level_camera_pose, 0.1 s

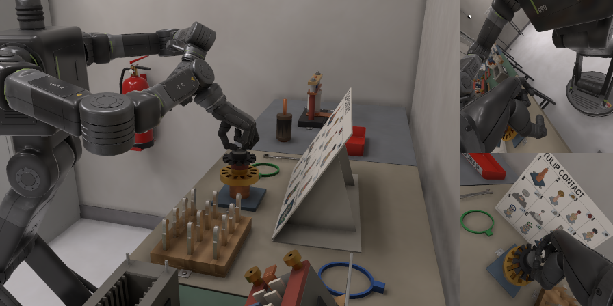R 21 393 1043, 0 100 0, 100 0 -3, 2, tips 15 34 107, 19 58 108, 7 45 63, -10 42 56, -22 42 51. L -156 327 1224, 0 100 0, 55 0 83, 29, tips 16 -16 107, 16 -78 108, 6 -43 74, -10 -40 66, -21 -39 59. Base. Camera 1430, 0 36 93, 100 1 0
R505598511500600500600500497002t500500500i500500500m500500500r500500500l500500500 L461582556500600500555500583029t500500500i500500500m500500500r500500500l500500500 B500500500

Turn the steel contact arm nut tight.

R505600511500600500599500486000t506523485i505478484 L461582556500600500555500583030m500500499
